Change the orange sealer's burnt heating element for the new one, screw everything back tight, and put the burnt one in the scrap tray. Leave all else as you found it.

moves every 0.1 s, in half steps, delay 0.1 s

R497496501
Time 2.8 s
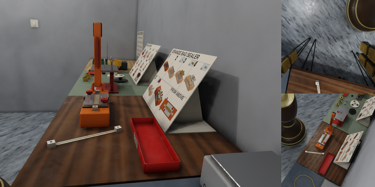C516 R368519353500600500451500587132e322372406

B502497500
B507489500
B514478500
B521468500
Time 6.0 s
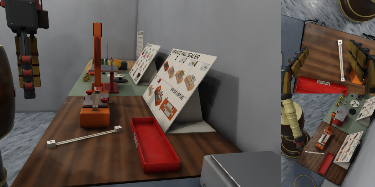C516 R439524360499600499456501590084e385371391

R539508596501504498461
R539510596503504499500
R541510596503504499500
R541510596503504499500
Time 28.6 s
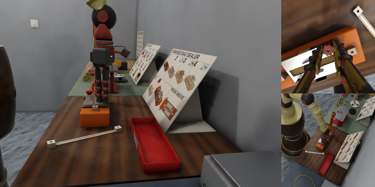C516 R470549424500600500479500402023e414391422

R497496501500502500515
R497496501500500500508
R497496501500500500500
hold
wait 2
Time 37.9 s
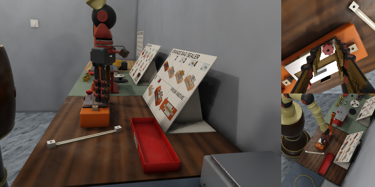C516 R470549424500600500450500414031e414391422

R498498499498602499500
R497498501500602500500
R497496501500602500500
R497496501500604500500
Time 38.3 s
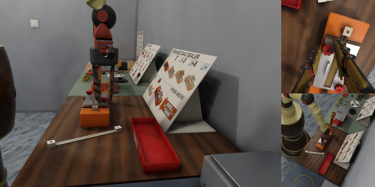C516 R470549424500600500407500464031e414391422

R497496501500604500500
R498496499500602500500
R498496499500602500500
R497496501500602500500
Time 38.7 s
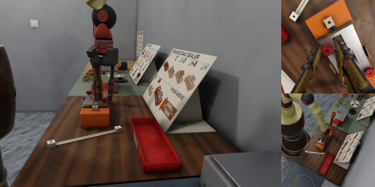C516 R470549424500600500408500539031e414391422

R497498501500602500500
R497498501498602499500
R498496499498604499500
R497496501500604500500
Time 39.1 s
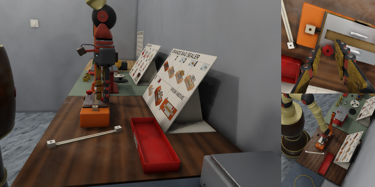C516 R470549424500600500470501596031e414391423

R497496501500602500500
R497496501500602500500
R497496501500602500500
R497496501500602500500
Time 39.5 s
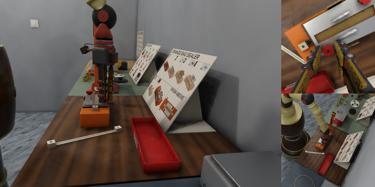C516 R470549424500600500546500589031e414391423

R496498499500604500500
R498496499500604500500
R497496501498602499500
R497496501498602499500
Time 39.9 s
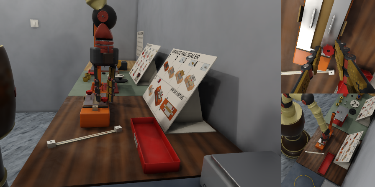C516 R470549424500600500595500531031e414391422

R496498500501602498500
R497496501501602498500
R497496501500602500500
R499496502500602500500
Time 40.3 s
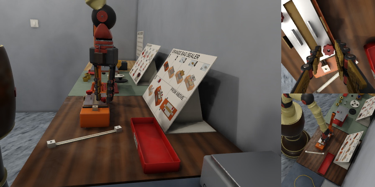C516 R470549424500600500590500457031e414391422

R497498501500604500500
R498496499498604499500
R498496499498580499500
R497496501500538500500
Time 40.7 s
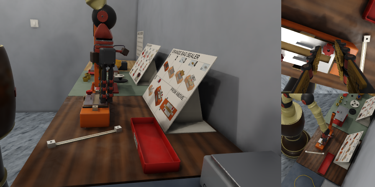C516 R470549424500600500543500410031e414391422

hold
hold
R497496501500500500487
hold
hold
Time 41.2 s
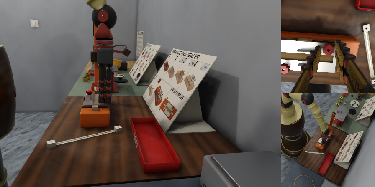C516 R470549424500600500526500404031e414391422

hold
hold
hold
hold
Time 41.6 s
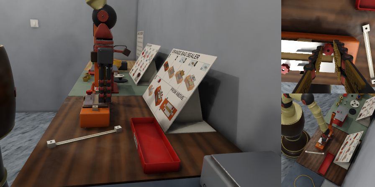C516 R470549424500600500527500404024e414391422

R497498501500500500494
R497496501500476500500
R497496501500434500500
R497496501500406500500
R497496501501400498500
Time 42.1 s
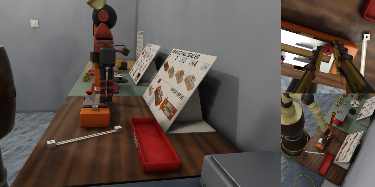C516 R470549424500600500563500423024e414391423

R497496501501398498500
R497496501500396500500
R497496501500396500500
R497496501502398501500
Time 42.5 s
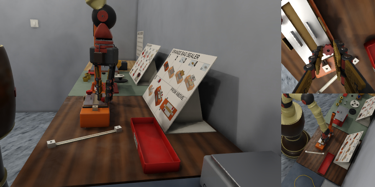C516 R470549424500600499598500479024e414391423

R497496501502398501500
R497496501500398500500
R497496503500398500500
R497496503500396500500
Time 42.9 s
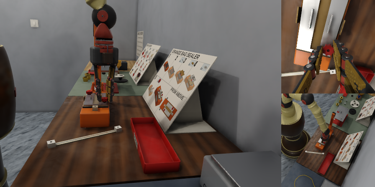C516 R470549424500600500579500561024e414391422

R497496503500396500500
R497496503500398500500
R495496502502398501500
R495496502501396503500
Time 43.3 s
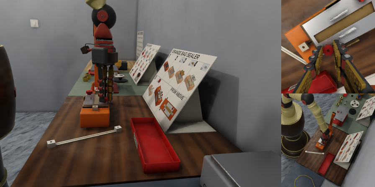C516 R470549424501600500514500599024e414391422

R495496502499396502500
R495496502500398500500
R495496502500398500500
R495496502500398500500
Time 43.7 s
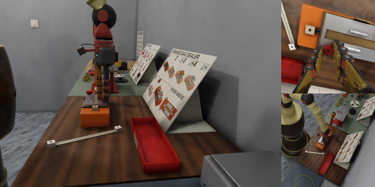C516 R470549424501600500441501581023e414391422

R495496502500398500500
R495496502500398500500
R495496502499396502500
R496496500499396502500
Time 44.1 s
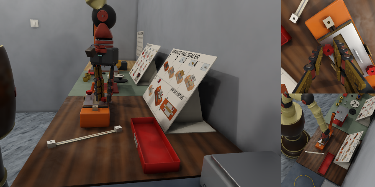C516 R470549424500600500401500516023e414391423

R496496500500398500500
R496496500502398501500
R496496500500396500500
R496494500500396500500
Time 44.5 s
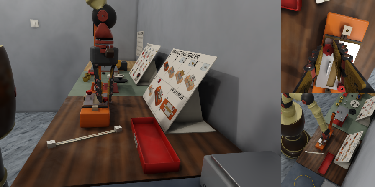C516 R470549424500600500413500451023e414391422

R496494500500398500500
R496492500500398500500
R496494500500420500500
R497496501500462500500
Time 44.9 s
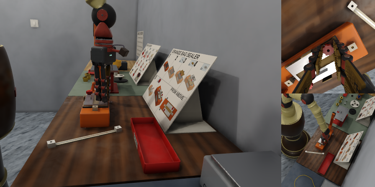C516 R470548424501600500470500405023e413390422

hold
hold
R497482501500500500500
R497470501
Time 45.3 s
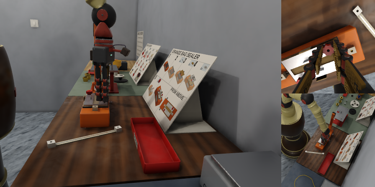C516 R470547424500600500479500402023e413390422

R497462501
R498464499
R498476499
R498490499
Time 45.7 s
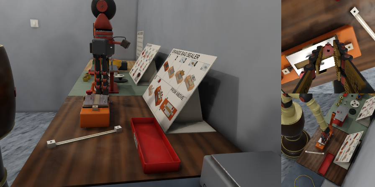C516 R470541424500600500479500402023e409386422

hold
hold
R503484503500506500500
R509472504500516500500
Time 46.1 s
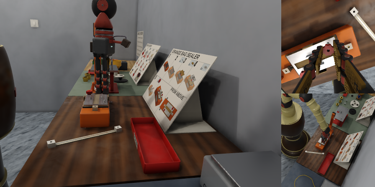C516 R470540424500600500477500403023e409385422

R526472504500534500500
R539482505500550500500
R549490507500558500500
R551496508500562500500
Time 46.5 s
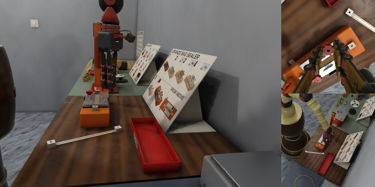C516 R478536425500600500446500416023e411386423

R551496508498564499500
R551496508499564497500
R549496507501564498500
R549496507501564498500
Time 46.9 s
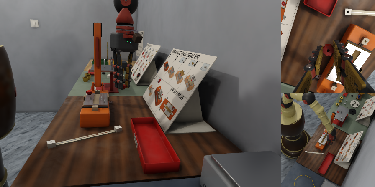C516 R490536427500600500413500450023e417391424

R552496506499564497500
R549500507499564497500
R549512507500564500500
R547528506500560500500
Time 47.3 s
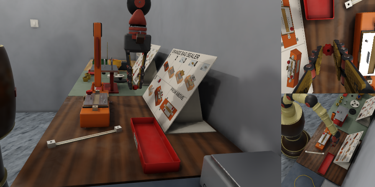C516 R501537428500600500400500497023e424397424

R529560503501540498500
R512584503501520498500
R500592500
R498582499
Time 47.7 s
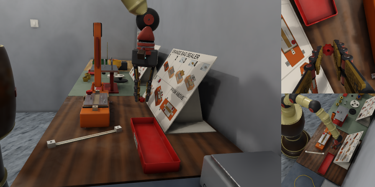C516 R506551429499600500401499517023e430407425

R496562500
R494542500
R496524500
R496516500499500497500
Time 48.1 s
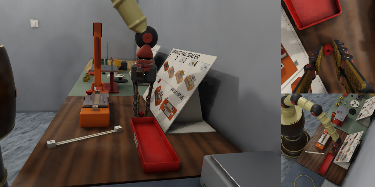C516 R506564429499600500401499516023e435417425

Re516510504
hold
hold
hold
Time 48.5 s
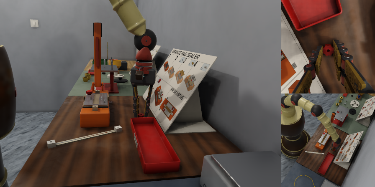C516 R506566429500600500401500517023e436418425

R498498499500500500515
R498498499500500500512
hold
hold
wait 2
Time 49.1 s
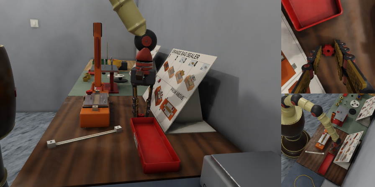C516 R506566429500600500401500517036e436418425

hold
hold
R497488501
R497474501
R497450501
